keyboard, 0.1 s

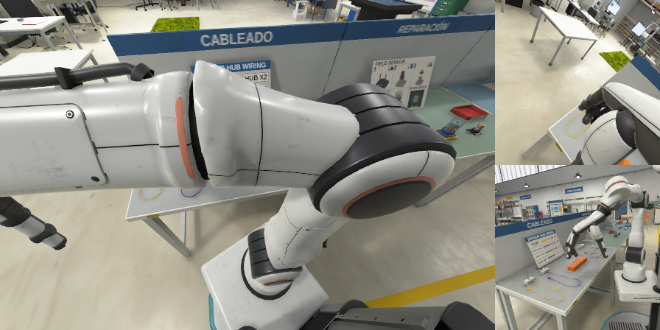R -398 338 168, 0 100 0, -55 0 84, 127, tips 21 -15 175, 27 148 177, 6 117 174, -18 127 174, -39 138 150. Base. Camera 658, 0 77 64, 100 0 0

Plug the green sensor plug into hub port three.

> x30 middle 1 -3 -11 ring 1 -7 -33 little 2 -19 -36
